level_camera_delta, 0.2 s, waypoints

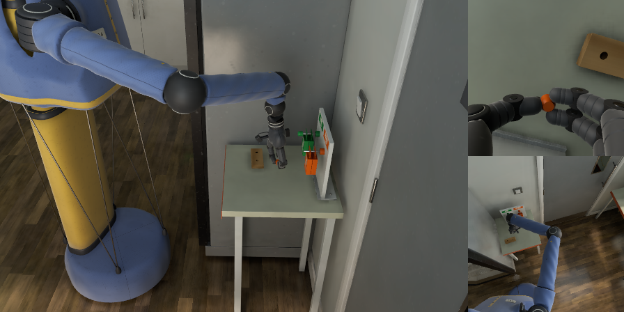R 184 1018 1378, 11 99 0, -21 2 98, 6, tips 0 -16 158, 15 14 160, -15 11 159. Base. Camera 1073, 0 58 81, 100 0 0

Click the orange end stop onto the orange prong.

R505442472504506451494t500511495i500489494m500493497 B500500500
